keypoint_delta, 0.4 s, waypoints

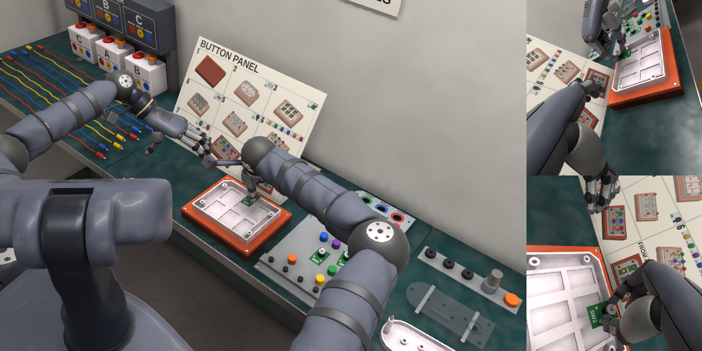R 25 799 840, 10 100 -2, -9 3 100, 6, tips 15 32 124, 15 62 125, 6 44 68, -10 41 61, -21 40 55. L -165 792 946, 17 98 -4, -96 17 24, 96, tips 16 33 110, 21 -126 110, 4 -127 112, -12 -128 108, -30 -122 87. Camera 1724, 4 66 75, 100 -6 0

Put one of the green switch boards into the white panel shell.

R448513536507499505507498496t500502499i500498500m500500500r500499501l500500500 L500500500500500500500500500t500500500i500500500m500499500r500500500l500500500
